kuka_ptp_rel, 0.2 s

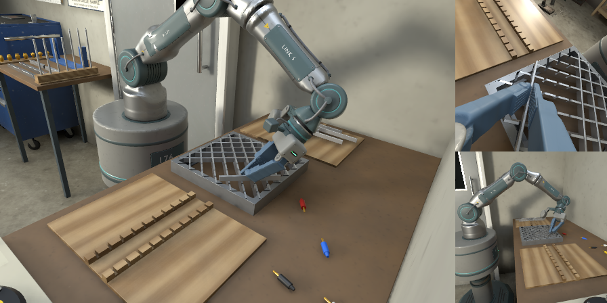R joints -4 48 78 -25 86 -37, 578 -70 878, -44 -46 -77, -75 66 4, 2. Torso joints 96. Base. Camera 954 -575 1273, -59 66 -47, 72 69 6

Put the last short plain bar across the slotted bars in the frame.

PTP_REL {A1 0.28, A2 -0.08, A3 0.23, A4 0.54, A5 -0.76, A6 -0.45}
GRIP(0.0)
